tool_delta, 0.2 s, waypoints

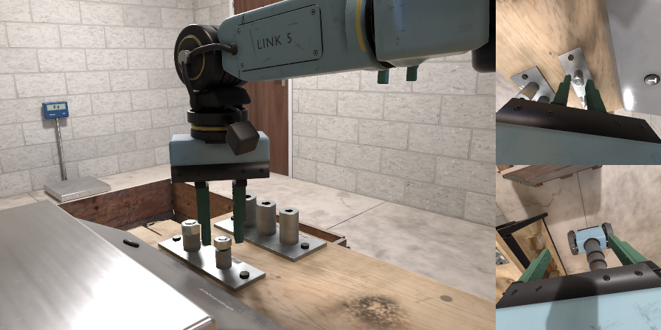R 318 35 878, 0 100 0, 74 0 67, 110. L -37 200 462, -1 100 0, -99 -1 -12, 28. Camera 251, -1 24 97, 100 3 0

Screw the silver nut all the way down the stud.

R500500500 L500500500500500500500
